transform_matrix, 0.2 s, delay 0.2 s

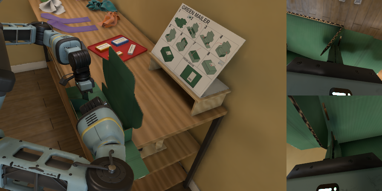R 492 -186 39, 46 -2 -89, 2 100 -1, 2. L 440 54 34, 0 -25 -97, 3 97 -25, 0. Base. Camera 226 -678 747, 44 62 -65, 86 -49 12
right matrix: -0.887 0.021 0.461 0.492 0.013 1.000 -0.022 -0.186 -0.461 -0.014 -0.887 0.039; gripper: 0.002
left matrix: -1.000 0.031 0.002 0.440 0.029 0.968 -0.250 0.054 -0.009 -0.250 -0.968 0.034; gripper: 0.000
base: 0.000 0.000 0.000

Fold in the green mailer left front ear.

right matrix: -0.894 -0.007 0.448 0.489 -0.001 1.000 0.014 -0.182 -0.448 0.012 -0.894 0.036; gripper: 0.000
left matrix: -1.000 0.023 0.001 0.406 0.022 0.955 -0.297 0.018 -0.008 -0.296 -0.955 0.027; gripper: 0.005
